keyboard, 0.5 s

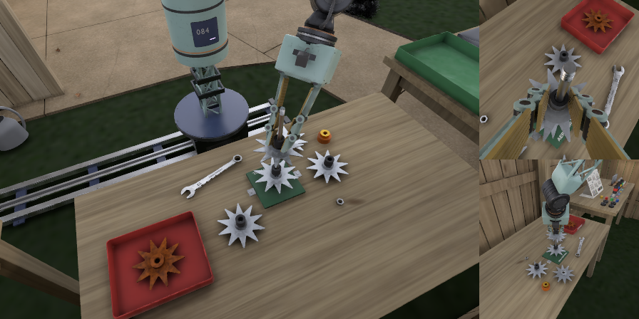R 81 535 484, -30 85 -44, -83 0 56, 33. Camera 741, -3 79 62, 100 4 0

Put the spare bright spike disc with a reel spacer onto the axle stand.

> f64 q2 x9
